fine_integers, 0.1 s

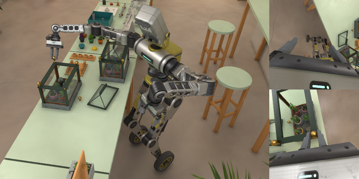R 509 -560 230, 41 41 -82, 71 -71 0, 23. L 420 375 382, 0 -26 -97, 0 -97 26, 110. Base. Camera 1031 1019 1315, -48 -58 -66, -79 61 4
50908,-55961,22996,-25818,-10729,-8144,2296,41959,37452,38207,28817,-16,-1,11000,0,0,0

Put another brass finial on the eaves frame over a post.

50991,-56075,22574,-25912,-10698,-8097,0,41940,37452,38214,28814,-16,-4,11000,-21,-5,3
